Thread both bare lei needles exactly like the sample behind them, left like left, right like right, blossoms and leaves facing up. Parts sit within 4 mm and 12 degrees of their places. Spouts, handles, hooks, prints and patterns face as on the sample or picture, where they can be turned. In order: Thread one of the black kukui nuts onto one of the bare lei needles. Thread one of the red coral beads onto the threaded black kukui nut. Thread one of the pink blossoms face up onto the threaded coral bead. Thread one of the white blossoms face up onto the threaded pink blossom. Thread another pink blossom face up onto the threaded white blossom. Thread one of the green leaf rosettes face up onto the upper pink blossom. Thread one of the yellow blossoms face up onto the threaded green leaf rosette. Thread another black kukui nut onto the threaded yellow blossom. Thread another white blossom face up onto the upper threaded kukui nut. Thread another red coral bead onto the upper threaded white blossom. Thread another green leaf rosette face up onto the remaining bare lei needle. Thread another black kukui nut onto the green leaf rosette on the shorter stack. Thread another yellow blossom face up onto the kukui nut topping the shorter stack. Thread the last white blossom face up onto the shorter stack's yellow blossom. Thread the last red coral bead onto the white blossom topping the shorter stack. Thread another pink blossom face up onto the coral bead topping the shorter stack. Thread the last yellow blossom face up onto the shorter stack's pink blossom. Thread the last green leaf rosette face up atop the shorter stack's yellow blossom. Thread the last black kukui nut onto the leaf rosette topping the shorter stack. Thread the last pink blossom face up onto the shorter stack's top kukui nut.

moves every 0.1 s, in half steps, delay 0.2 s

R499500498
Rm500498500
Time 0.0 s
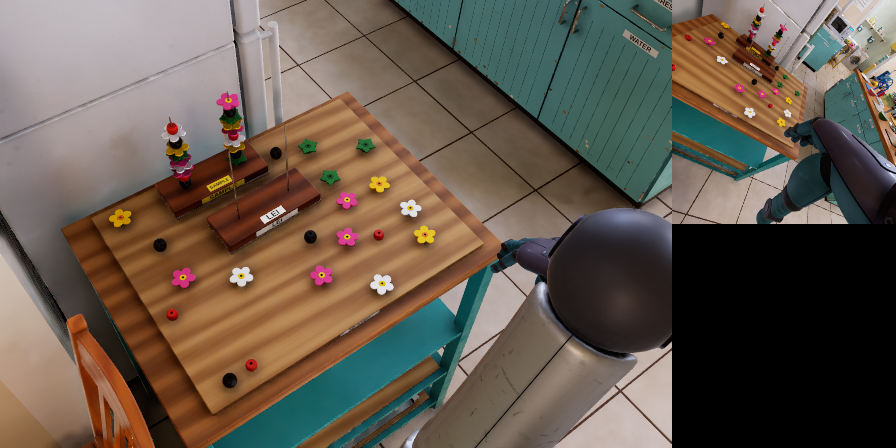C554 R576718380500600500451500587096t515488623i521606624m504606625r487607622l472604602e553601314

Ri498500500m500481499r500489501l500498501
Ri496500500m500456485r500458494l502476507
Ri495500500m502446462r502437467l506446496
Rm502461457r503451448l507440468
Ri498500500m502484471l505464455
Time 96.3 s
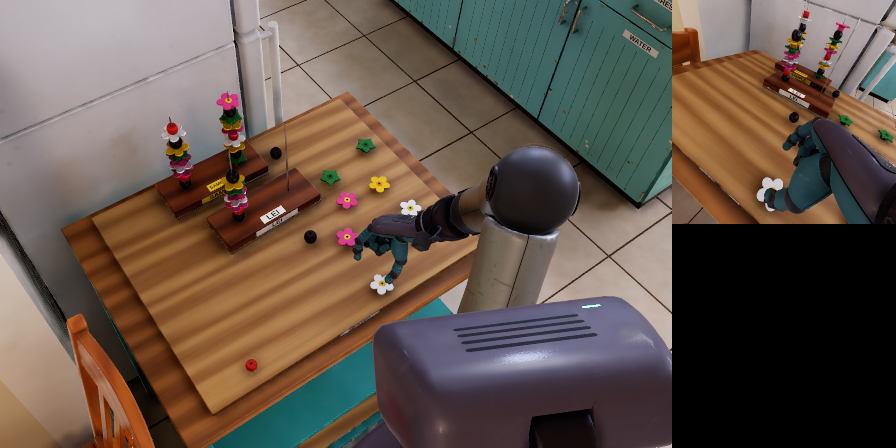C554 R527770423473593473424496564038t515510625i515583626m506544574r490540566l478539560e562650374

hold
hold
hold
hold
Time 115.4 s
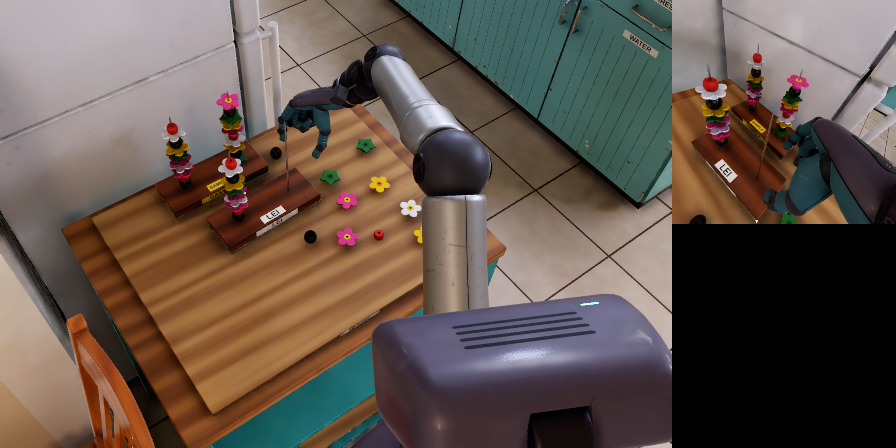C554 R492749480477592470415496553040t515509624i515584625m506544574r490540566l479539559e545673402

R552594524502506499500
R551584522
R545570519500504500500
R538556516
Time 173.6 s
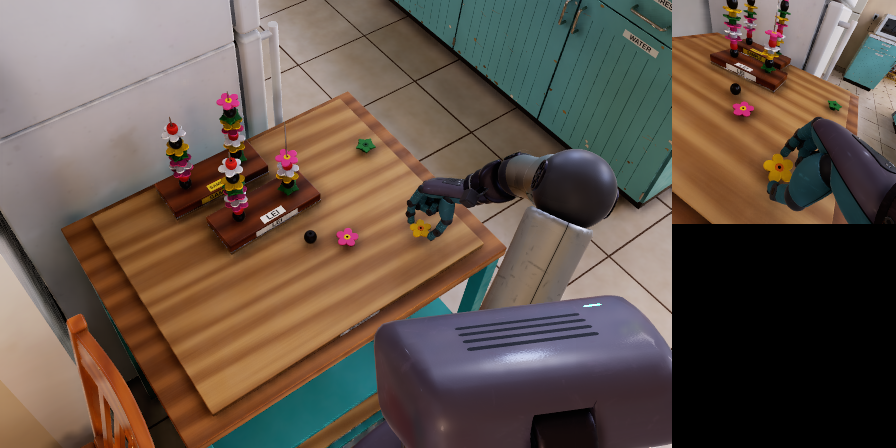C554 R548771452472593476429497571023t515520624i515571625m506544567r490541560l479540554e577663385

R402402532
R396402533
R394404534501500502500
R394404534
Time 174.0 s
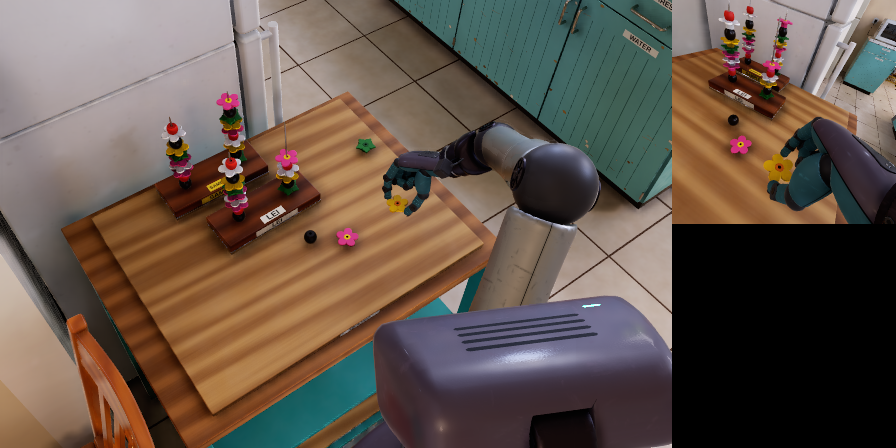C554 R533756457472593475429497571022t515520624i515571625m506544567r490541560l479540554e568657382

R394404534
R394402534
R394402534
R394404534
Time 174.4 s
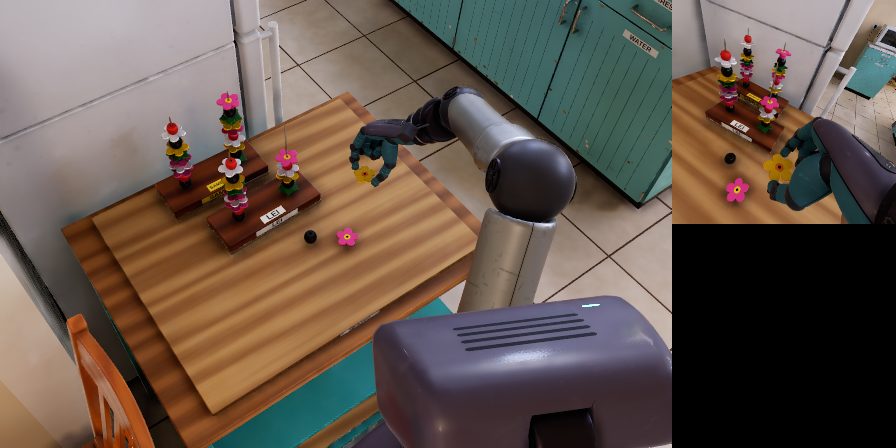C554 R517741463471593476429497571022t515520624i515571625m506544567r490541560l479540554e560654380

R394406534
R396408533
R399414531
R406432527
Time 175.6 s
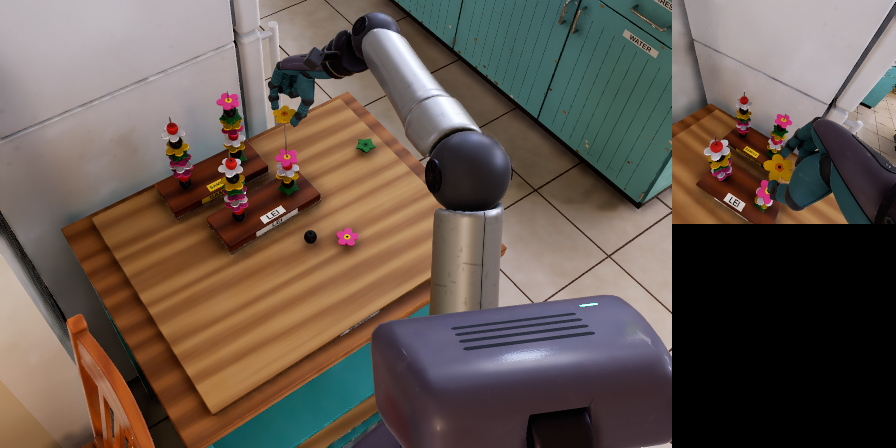C554 R484719474471593476429496571022t515520624i515570625m506544567r490541560l479540554e545656385

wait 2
R502500499
R502504499
R502508499
R502512499
R502512499
R501510497
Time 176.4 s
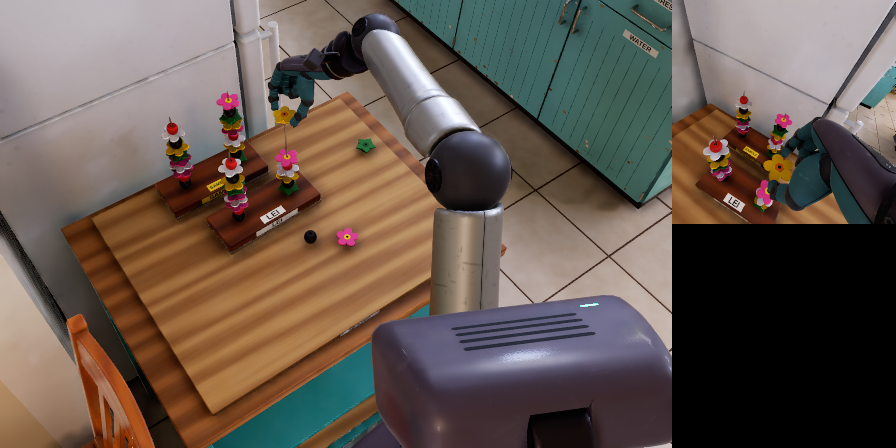C554 R484720474471593476429496571022t515520624i515570625m506544567r490541560l479540554e545657386

hold
hold
hold
Rt499505499i501494499m500501499r500501499
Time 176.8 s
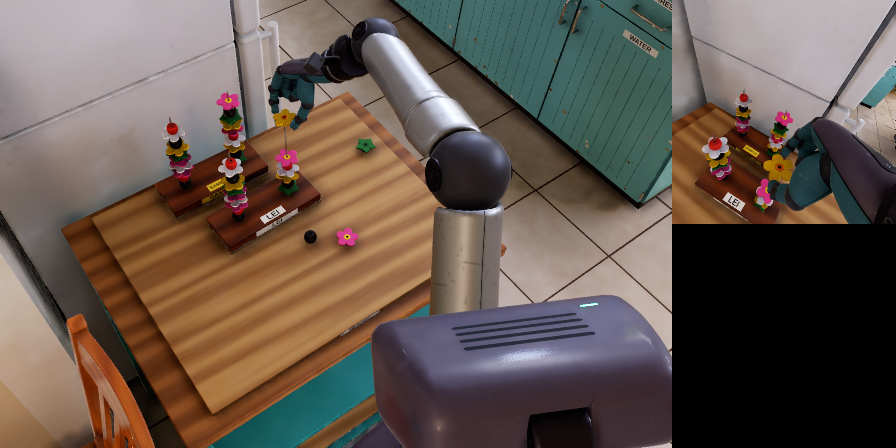C554 R484721474471593476429496571022t515520624i515570625m506544567r490541560l479540554e545657386

hold
R502502499
R502518499
R502540499
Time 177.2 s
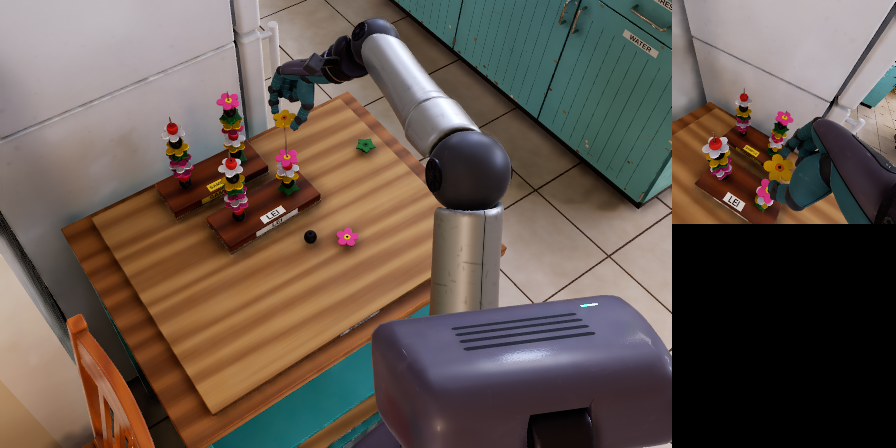C554 R484721474471593476429496571022t514520624i515570625m506545566r490542559l479540554e545657386

R501566497
R501584497
R501590497
R501586497e497522525
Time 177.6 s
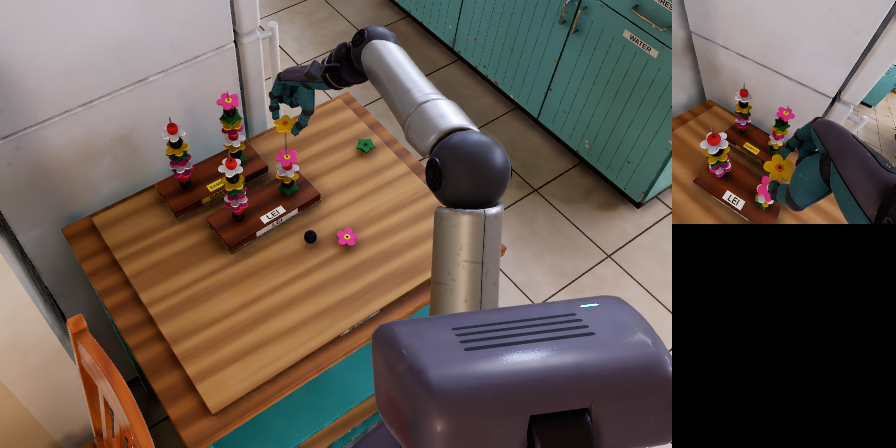C554 R484728474471593476429496571022t514520624i515570625m506545566r490542559l479540554e546659388

R501570497
R501550497
R501530497
hold
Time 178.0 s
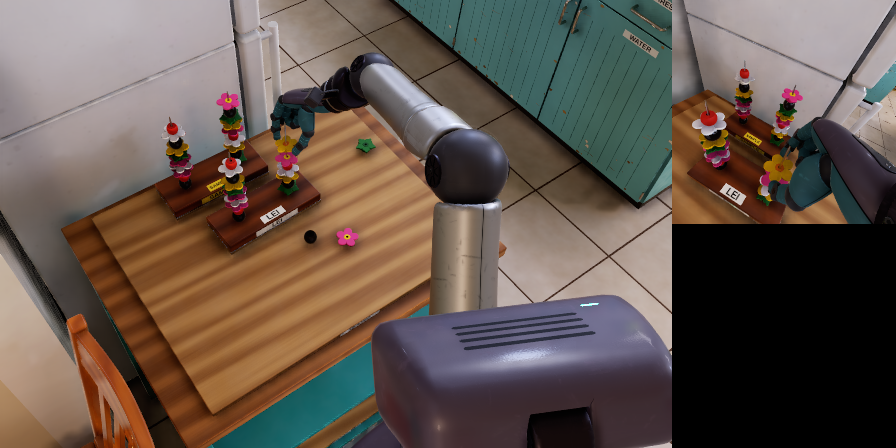C554 R484741474471593476429496571022t514520624i515570625m506545566r490542559l479540554e546662392

hold
Rt501505500
hold
hold
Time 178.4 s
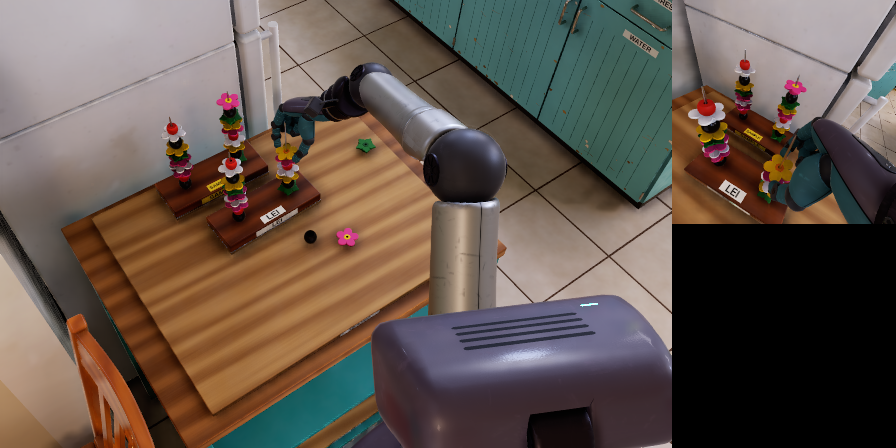C554 R484744474471593476429496571022t514520624i515570625m506545566r490542559l479540554e546662392

Rt501504499i501496499
R502496499t500501500i500499500
R504498502t500499500i500501500
R510500508500502500500t500497500i500503500
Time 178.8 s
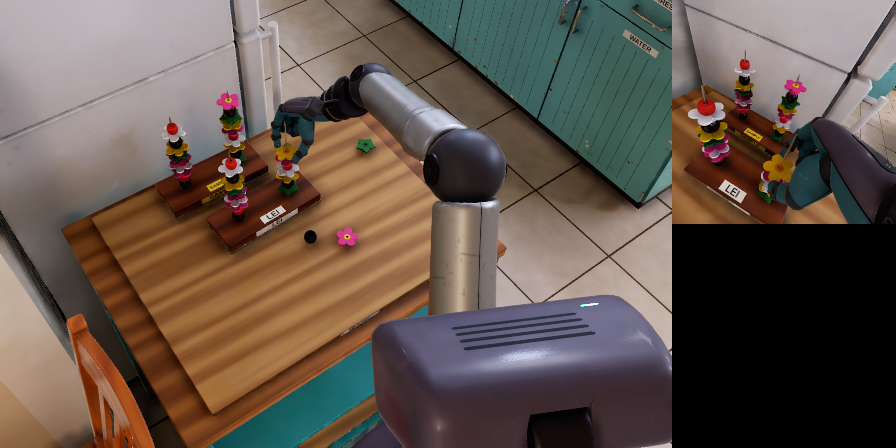C554 R484744474471593476429496571022t515520624i516570625m506545566r490542559l479540554e546662392

R523506519500504500500t500495500i500505500
R538512531500506500500t500489500i500513500m500499504r500499503l500500502
R556524545500510500500t500492500i500511500m500499505r500498503l500499504
R571536558500512500500m500500506r500498504l500499504
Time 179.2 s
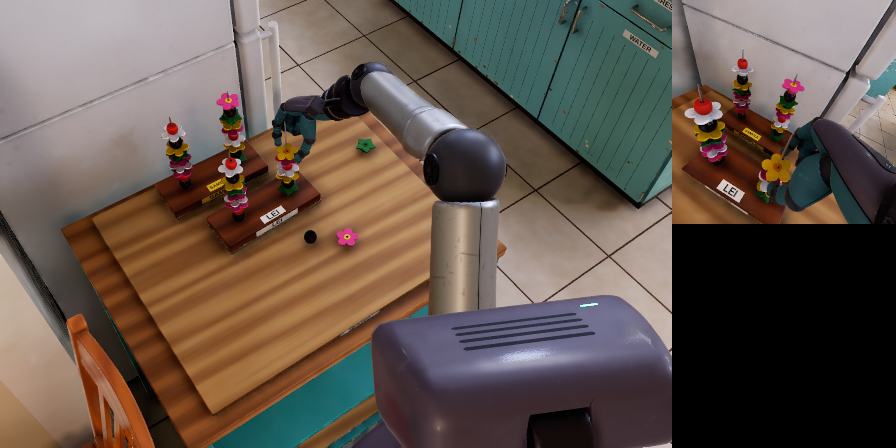C554 R485744475471593476430496571029t515515624i515575625m506545566r490542559l479540554e547663393

R581546567500516500500m500500504r500499503
R589552572500516500500m500500503l501500502
R593556575500516500500r500500502
R594558576500516500500
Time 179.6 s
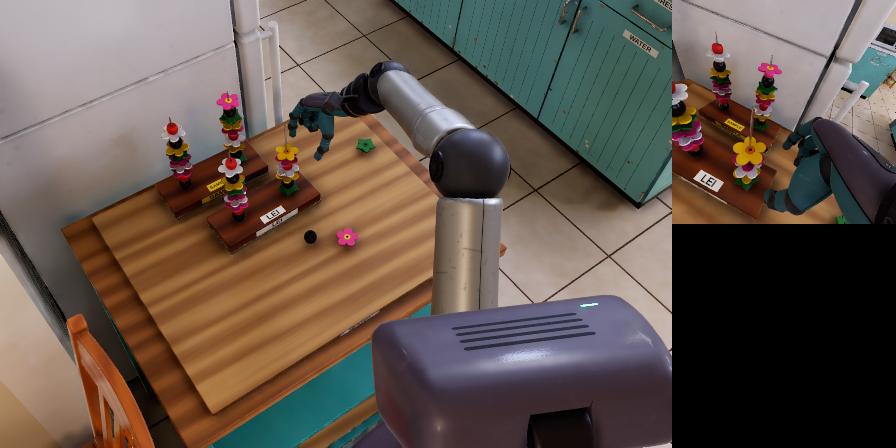C554 R496750485469593478435497576040t515509624i515584625m506544573r490540564l478539558e550670399

R592560577500516500500t500501500r500501501
R592560577502518499500
R585560570502516499500
R575560562502514499500
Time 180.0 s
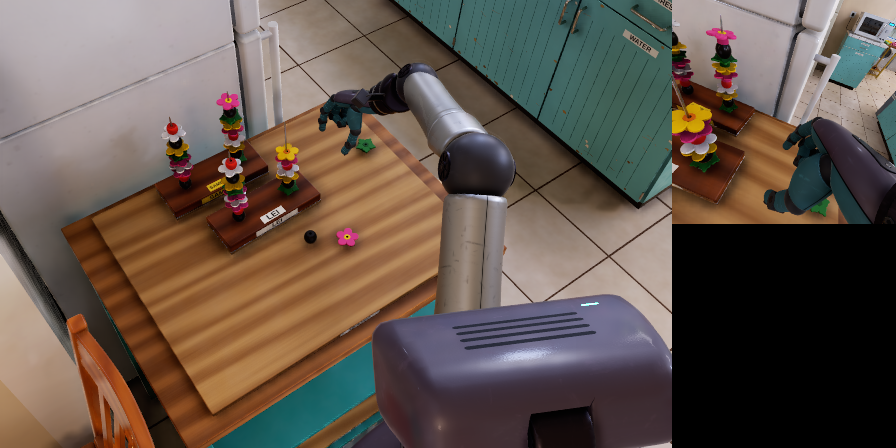C554 R510759497467592480442497581040t515509624i515584625m506544574r490540565l479539559e555681407

R560556548500512500500
R544550537
R528538523500506500500
R517526513
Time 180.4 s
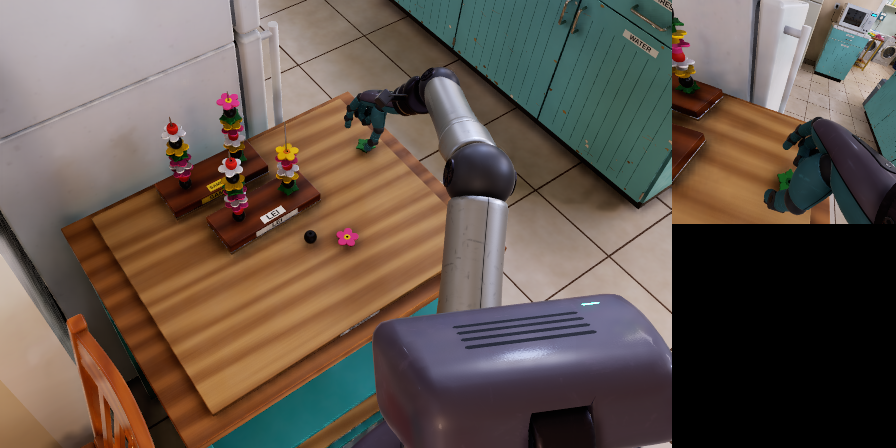C554 R522769507466593483448497585040t515509624i515584625m506544574r490540566l479539559e558692412

R510514505
hold
hold
hold
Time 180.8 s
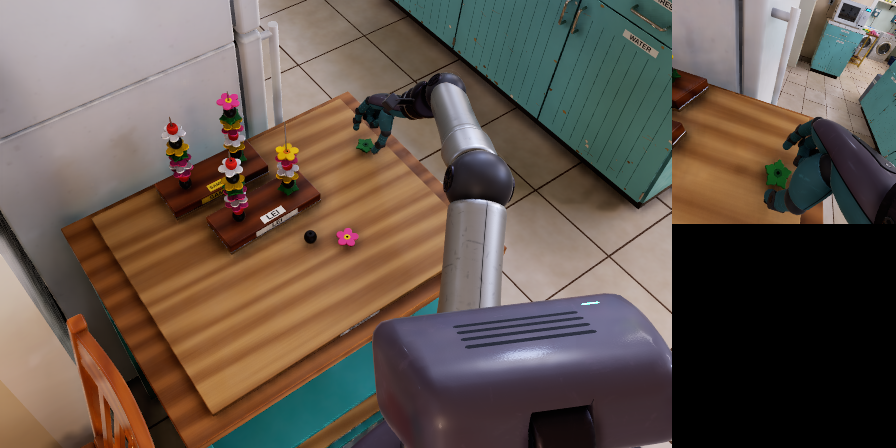C554 R525773510466592483450497586040t515509624i515584625m506544574r490540566l479539559e559696413

hold
hold
hold
R498496497
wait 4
R498510497t500504500i499494500
R500520496
R500526496t500504500i500495500
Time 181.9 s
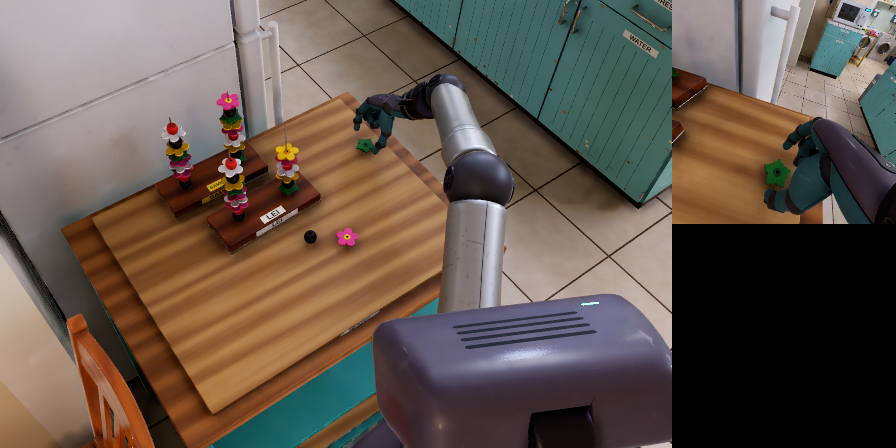C554 R524773510466593483450497586038t515510624i515583625m506544574r490540566l479539559e559696413

R501520497t500504500i500495500
R501512497i500495500
Rt500504500i500495500
Rt500504500i500496500
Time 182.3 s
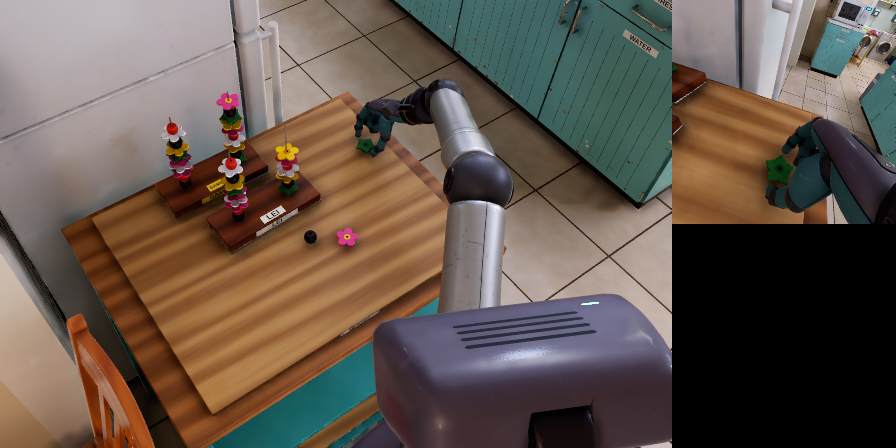C554 R524777510466593483450497586029t515515624i515575625m506544574r490540566l479539559e559698414

Rt500504500i500495500
Rt500501500i500499500
R498498497t501505499i501496499m500500499r500500499l500500499
R494492494t501507499i501493499m500500497r500500497l500500497
R489482490
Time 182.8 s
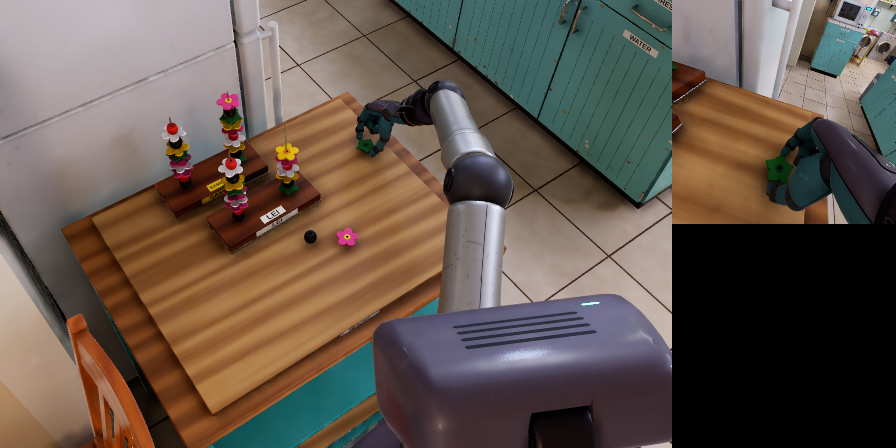C554 R525777510466593483450497586026t515517625i515573625m506544574r490540566l479539559e559698414

R480464482502498499500t500507499i500493499m500500497r500500497l501500497
R469446472502496499500i501493499m500500497r500500497
R457424461500494500500m500500497l501501498
R447408452500494500500m500500497r500500497l500500498
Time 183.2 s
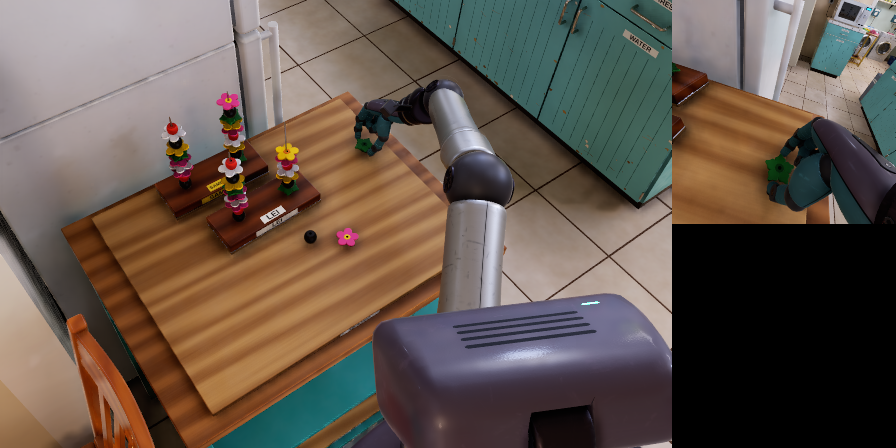C554 R523774508466593483449497586024t515519624i515572625m507544570r490540562l479539556e559693412

R439394446500492500500
R434388442500492500500t501507499m500500497r500501498l500501498
R431384441500490500500
R431384441500492500500
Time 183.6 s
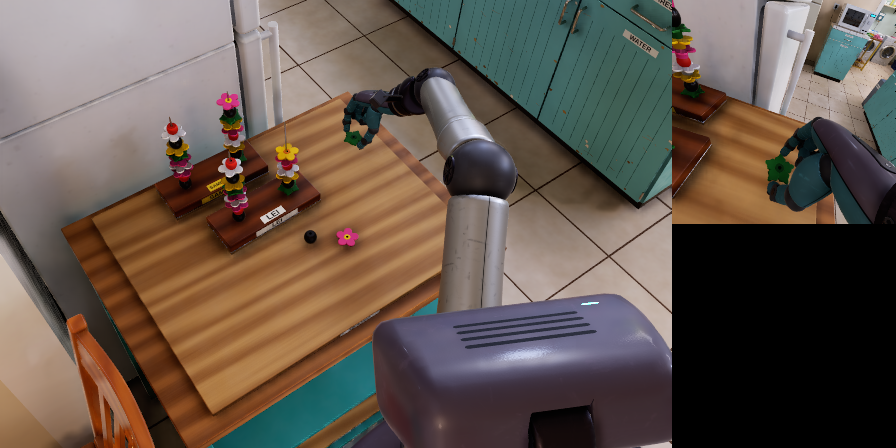C554 R515761501467593483446497584024t515519624i515572625m507544567r490540559l479540554e555680406

R431384441500490500500m500501499r499501499
R433384440500490500500e464432445
R433384440500490500500
R433386440500492500500
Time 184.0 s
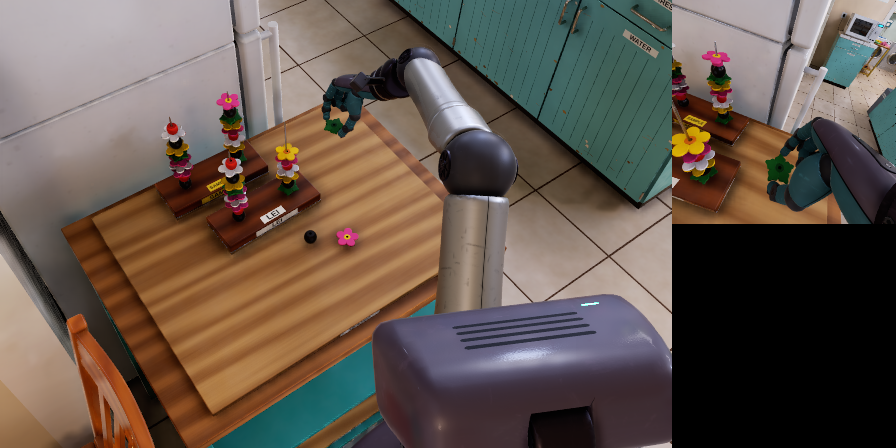C554 R504743493468593481442497582024t515519624i515572625m507544565r490541558l479541552e551668397

R432390439498492501500
R434400438498492501500
R438422437498492501500
R445446440500494500500
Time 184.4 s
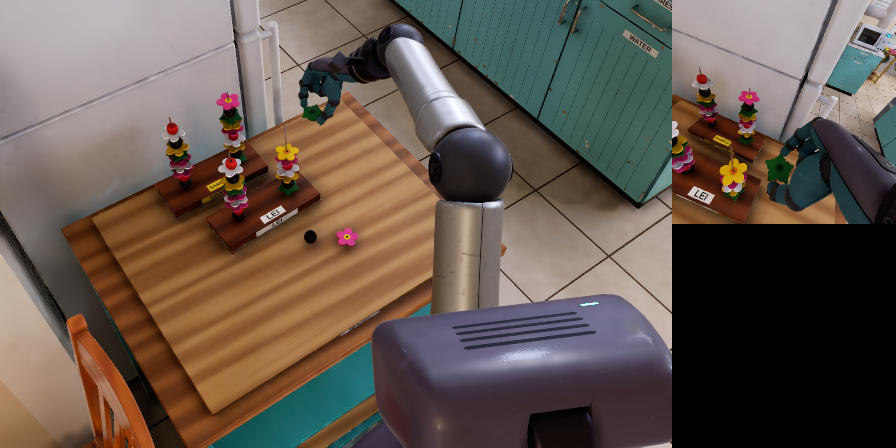C554 R493725484469593480439497579025t515519624i515572625m507545564r490542557l479541552e546659389

R459476452500494500500
R472498466
R484508482
hold
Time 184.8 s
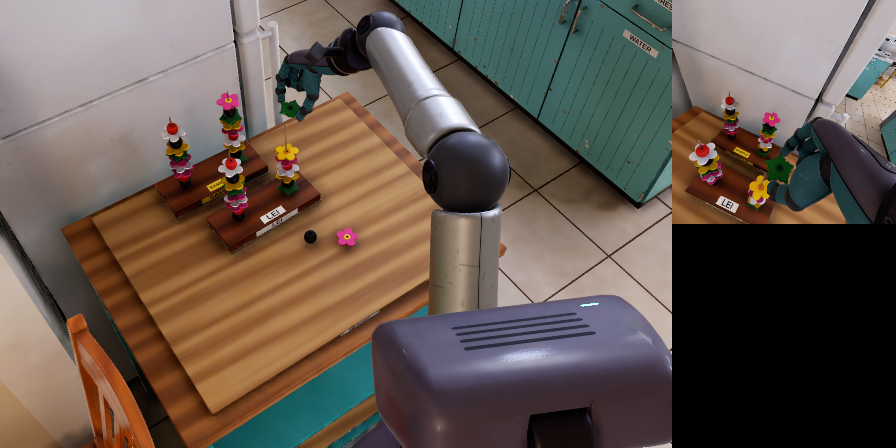C554 R485717475469593478436497577025t515519624i515572625m507545564r490542557l479541552e544655383

hold
hold
hold
hold
